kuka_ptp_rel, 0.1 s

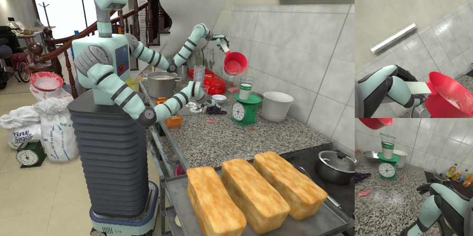R joints 43 16 -37 86 50 -76 78, 532 26 237, -6 45 -89, 100 7 -3, 81, tips 13 -22 96, 18 101 97, 3 101 98. L joints 53 26 22 90 39 -97 45, 634 396 519, 52 -9 -85, -80 -40 -45, 27, tips 13 -18 105, 18 -57 105, 3 -58 105. Torso joints 373. Base. Camera 436 -1020 731, -6 88 -47, 100 9 3

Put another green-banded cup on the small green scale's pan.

L: PTP_REL {A1 -0.52, A2 -1.14, A3 1.04, A4 4.13, A5 5.22, A6 -5.19, A7 0.41}
L: GRIP(11.6)
